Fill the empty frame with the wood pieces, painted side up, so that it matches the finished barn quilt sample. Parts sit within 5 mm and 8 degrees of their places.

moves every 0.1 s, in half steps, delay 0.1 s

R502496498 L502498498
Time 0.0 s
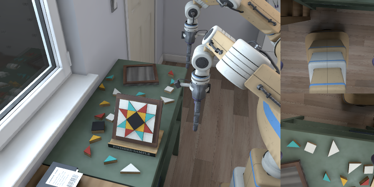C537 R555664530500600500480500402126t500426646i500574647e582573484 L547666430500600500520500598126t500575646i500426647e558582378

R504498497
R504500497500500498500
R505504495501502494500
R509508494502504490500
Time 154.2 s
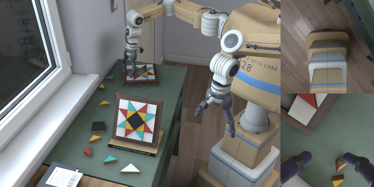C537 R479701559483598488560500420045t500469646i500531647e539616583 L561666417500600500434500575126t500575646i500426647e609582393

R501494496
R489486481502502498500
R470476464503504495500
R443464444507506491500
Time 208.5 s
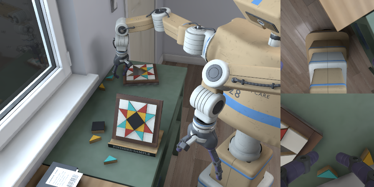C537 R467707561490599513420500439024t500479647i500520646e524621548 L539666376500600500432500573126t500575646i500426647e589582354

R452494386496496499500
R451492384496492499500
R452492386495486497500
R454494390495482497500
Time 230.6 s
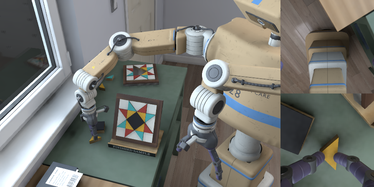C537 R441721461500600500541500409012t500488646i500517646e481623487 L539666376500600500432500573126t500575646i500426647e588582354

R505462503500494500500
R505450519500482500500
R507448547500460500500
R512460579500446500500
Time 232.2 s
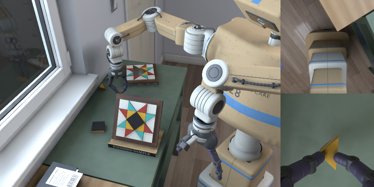C537 R469709532500600499600500503012t500488646i500517646e516617544 L539666376500600500432500573126t500575646i500426647e589582354

R550490612502454500500
R548490614500452500500
R546492614500452500500
R542496611500452502500
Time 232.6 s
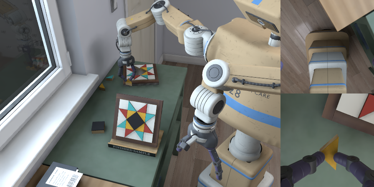C537 R479708557500600500593500537012t500488646i500517646e526611548 L539666376500600500432500573126t500575646i500426647e589582354

R541500609502452502500
R534502590502458502500
R524504565502466500500
R516504538502478500500
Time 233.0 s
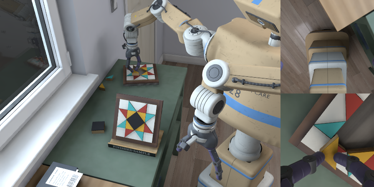C537 R488708582500600499573500568012t500488646i500517646e524611547 L539666376500600500432500573126t500575646i500426647e589582354

R508500515
hold
hold
hold
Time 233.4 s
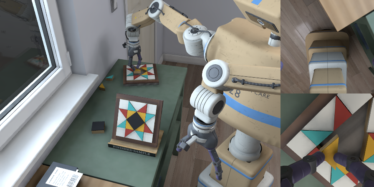C537 R489709585500600500568500573012t500488646i500517646e523611547 L539666376500600500432500573126t500575646i500426647e589582354

hold
hold
R503498495500498500500
hold
R504496497
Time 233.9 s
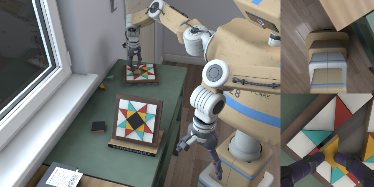C537 R489709585500600500568500574012t500488646i500517646e523611547 L539666376500600500432500573126t500575646i500426647e589582354

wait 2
R502500498
R501506496
R501510496
R502514498500502502500
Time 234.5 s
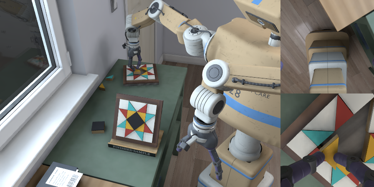C537 R488710585500600500568500574012t500488646i500517646e523612547 L539666376500600500432500573126t500575646i500426647e589582354

R502514498
R504512497500500500500
R502510498
R499508496
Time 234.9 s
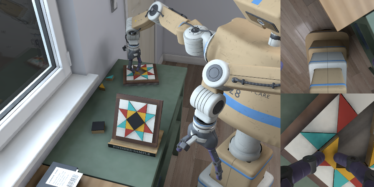C537 R488714584500600500568500573012t500488646i500517646e522614547 L539666376500600500432500573126t500575646i500426647e589582354

R501504496
R504502497
R504500497
hold
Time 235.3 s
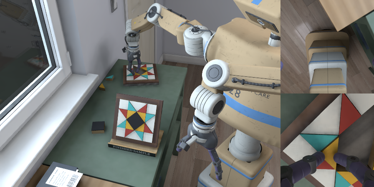C537 R488716584500600500568500573012t500488646i500517646e522616547 L539666376500600500432500573126t500575646i500426647e589582354

hold
hold
hold
R506494499
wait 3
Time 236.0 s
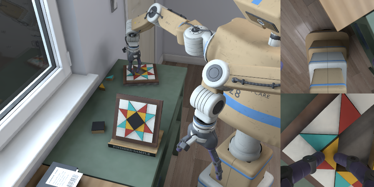C537 R488716584500600500568500573012t500488646i500517646e522615547 L539666376500600500432500573126t500575646i500426647e589582354

Rt500514493i500477489
Rt500505497i500487495
Rt500495500i500499499
Rt500491500i500503500
Rt500491501i500505501
Rt500494501
Rt500499500
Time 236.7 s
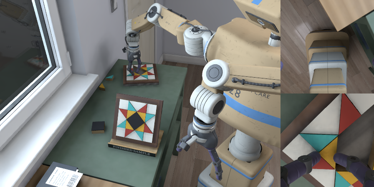C537 R488716584500600500568500573021t500481646i500518646e522615547 L539666376500600500432500573126t500575646i500426647e589582354

Ri500501500
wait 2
R504484497e500504500
R504464497
R514454484
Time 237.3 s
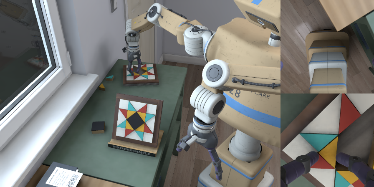C537 R488715584500600500568500573024t500480646i500520647e522615547 L539666376500600500432500573126t500575646i500426647e589582354

R528454457
R530464445
R527488451
R517502469
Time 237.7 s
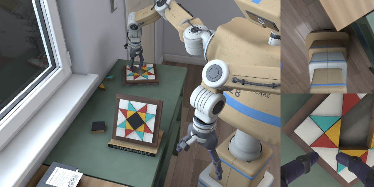C537 R492706577500600501568499573024t500480646i500520647e532607550 L540666376500600500432500573126t500575646i500426647e588582354

R508502487
hold
hold
hold
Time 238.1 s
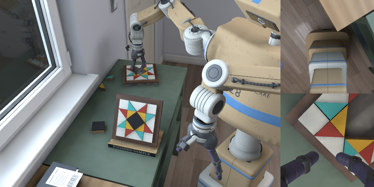C537 R494707573500600500568500573024t500480646i500520647e535606551 L539666376500600500432500573126t500575646i500426647e588582354

B498499502
B492495506
B483490513
B475486520
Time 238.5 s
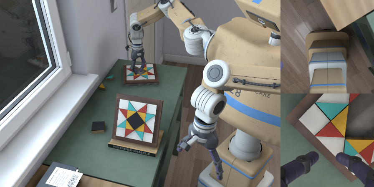C537 R493707573500600500567500574024t500480646i500520647e535606552 L540666376500600500432500573126t500575646i500426647e590582355

B468482524
B462478529
B457474533
B456473535
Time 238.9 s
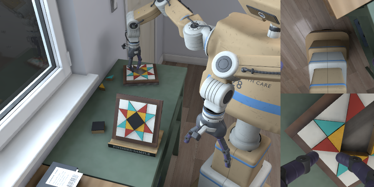C537 R488707580500600500562500579024t500480646i500520647e531606561 L549666388500600500426500568126t500575646i500426647e600581369

B455473536
B455473535
B458475533
B462478529
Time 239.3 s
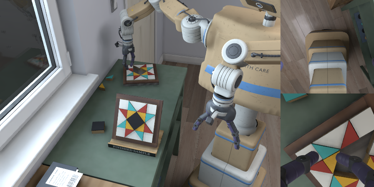C537 R479707588500600500553500585024t500480646i500520647e523606574 L560666404500600500420500560126t500575646i500426647e612582391

B468481524
B476486519
B485491512
hold
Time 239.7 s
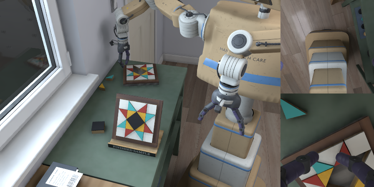C537 R472707594500600500547500588024t500480646i500520647e517606583 L567666416500600500415500553126t500575646i500426647e620582406

hold
hold
hold
hold
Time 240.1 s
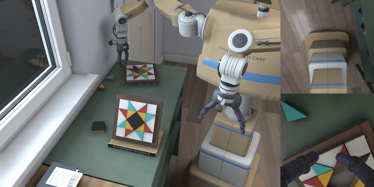C537 R471707594500600500546500589024t500480646i500520647e517606585 L567666417500600500415500553126t500575646i500426647e621582408

hold
hold
hold
hold
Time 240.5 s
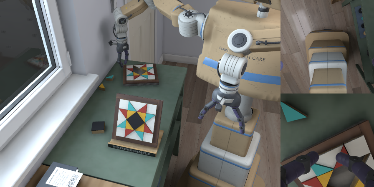C537 R471707595500600500546500589024t500480646i500520647e517606584 L567666417500600500415500553126t500575646i500426647e620582408

hold
R502476500500508500500
R500456500500518500500
R493460497500542500500
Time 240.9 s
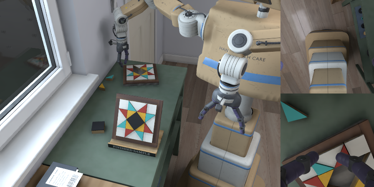C537 R471705594500600500548500588024t500480646i500520647e517605584 L567666417500600500415500553126t500575646i500426647e620582408

R487474492500568500500
R480492487498582500500
R476504488500584500500e476534492
R476512488500584500500
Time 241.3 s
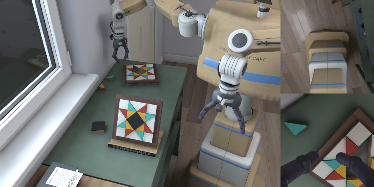C537 R468700593500600500581500558024t500480646i500520647e516605584 L567666417500600500415500553126t500575646i500426647e620582408

R476514488500584500500
R476514488500582500500
R478514487500580500500
R478516487500578500500
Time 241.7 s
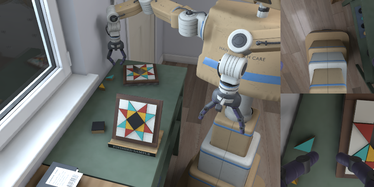C537 R461703590500600499600500499024t500480646i500520647e511612581 L567666417500600500415500553126t500575646i500426647e620582408

R478516489502572500500
R482514489502564500500
R482512489500560502500
R484512490500554502500
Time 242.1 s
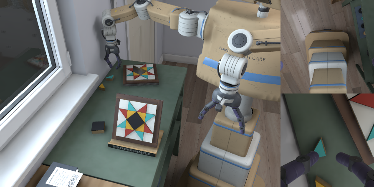C537 R456708587501600500585499447024t500480646i500520647e505617577 L567666417500600500415500553126t500575646i500426647e620582408

R484512490500548500500
R485510492500542500500
R487508492500532500500
R495502495500516502500
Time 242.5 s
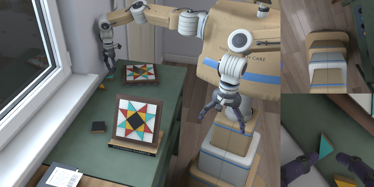C537 R452711585500600500559500419024t500480646i500520647e500620572 L567666417500600500415500553126t500575646i500426647e621582408

hold
hold
R506496499500500500500
R504496499
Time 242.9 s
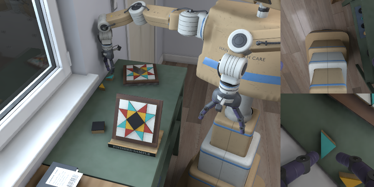C537 R451712585500600500553500415024t500480646i500520647e499621571 L567666417500600500415500553126t500575646i500426647e621581408

hold
hold
R506510499500498500500
R506524497500496500500
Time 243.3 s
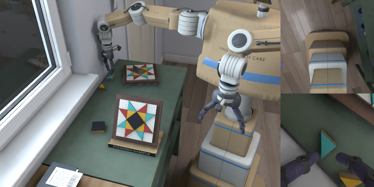C537 R450712585500600500553500415024t500480646i500520647e499621571 L567666417500600500415500553126t500575646i500426647e620582408

R504528497
R504528497500498500500
R504520499
R506510501
